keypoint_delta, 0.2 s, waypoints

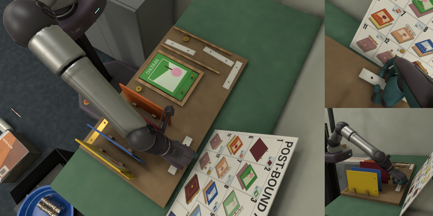R 50 680 83, 9 99 15, 87 0 -49, 11, tips 17 28 107, 18 64 108, 6 44 65, -10 41 58, -21 40 53. Base. Camera 702, -4 94 34, 100 4 0

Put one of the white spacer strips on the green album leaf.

R529457521510499493490499504t500502498i500495498m500501499r500502499l500500500 B500500501
